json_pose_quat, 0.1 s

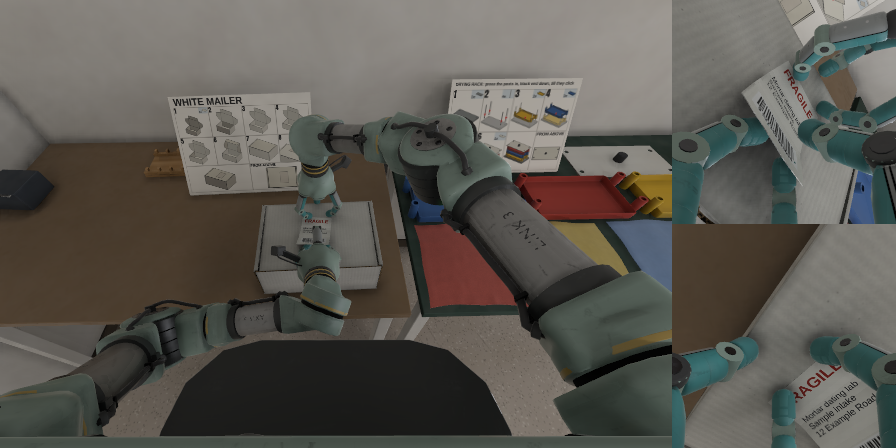R 606 46 136, 7 1 -100, -99 -15 -7, 41, tips 0 -29 146, 25 15 147, -25 14 146. L 489 45 150, 87 10 -49, 49 -1 87, 24, tips 0 20 146, 18 -10 147, -17 -10 147. Base. Head 0 52. Camera 102 1 722, 61 0 -79, 0 -100 0
{"right": {"position": [0.606, 0.046, 0.136], "rotation": [0.026, -0.759, 0.650, -0.026], "gripper": 0.041, "thumb": [0.000, -0.029, 0.146], "index": [0.025, 0.015, 0.147], "middle": [-0.025, 0.014, 0.146]}, "left": {"position": [0.489, 0.045, 0.150], "rotation": [0.326, 0.594, 0.624, 0.389], "gripper": 0.024, "thumb": [0.000, 0.020, 0.146], "index": [0.018, -0.010, 0.147], "middle": [-0.017, -0.010, 0.147]}, "base": [0.000, 0.000, 0.000], "head": [-0.001, 0.907]}

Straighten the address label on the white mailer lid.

{"right": {"position": [0.606, 0.046, 0.135], "gripper": 0.042, "middle": [-0.025, 0.015, 0.147]}, "left": {"position": [0.489, 0.052, 0.150], "rotation": [0.356, 0.620, 0.602, 0.354]}}
